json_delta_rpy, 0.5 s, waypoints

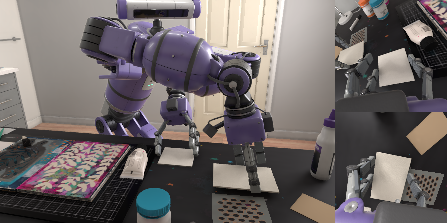R 696 -297 32, 19 17 -97, 46 -88 -6, 98. L 466 -313 27, 47 -65 -60, -87 -45 -20, 97. Camera 869 -824 381, -61 72 -34, 77 64 -2

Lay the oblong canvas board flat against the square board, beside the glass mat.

{"right": {"position": {"x": -8.0, "y": -15.6, "z": 4.2}, "rotation": {"roll": 0.0, "pitch": 0.0, "yaw": -6.6}, "grip": 0.73}, "left": {"position": {"x": 0.1, "y": -0.3, "z": -0.8}, "rotation": {"roll": 0.3, "pitch": -0.2, "yaw": 0.0}, "grip": 0.73}}
